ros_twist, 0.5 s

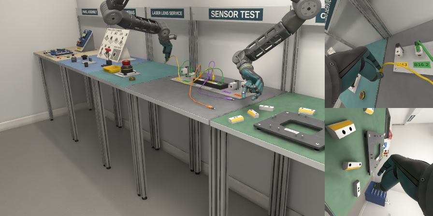R 0 -248 97, -79 17 -59, -22 -98 0, 15, tips 15 26 124, 15 68 125, 7 43 74, -10 40 66. L 471 364 151, -2 14 -99, -99 -15 0, 2, tips 15 -34 124, 17 -56 126, 6 -45 62, -10 -43 56. Base. Camera -1339 -510 539, 84 43 -34, 44 -90 -6

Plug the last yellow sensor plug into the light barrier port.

right_twist: {linear: {x: 0.000, y: 0.000, z: 0.000}, angular: {x: 0.00, y: 0.00, z: 0.00}}
right_gripper: {position: 0.015}
right_thumb: {thumb_x: 0.000, thumb_y: 0.000, thumb_z: 0.000}
right_index: {index_x: 0.000, index_y: 0.000, index_z: 0.000}
right_middle: {middle_x: 0.000, middle_y: 0.000, middle_z: 0.000}
right_ring: {ring_x: 0.000, ring_y: 0.000, ring_z: 0.000}
left_twist: {linear: {x: 0.109, y: -0.083, z: -0.004}, angular: {x: -0.85, y: -0.26, z: 0.46}}
left_gripper: {position: 0.000}
left_thumb: {thumb_x: 0.001, thumb_y: -0.001, thumb_z: 0.000}
left_index: {index_x: -0.001, index_y: -0.002, index_z: 0.002}
left_middle: {middle_x: 0.000, middle_y: 0.000, middle_z: 0.000}
left_ring: {ring_x: 0.000, ring_y: 0.000, ring_z: 0.000}
cmd_vel: {linear: {x: 0.000, y: 0.000}, angular: {z: 0.000}}
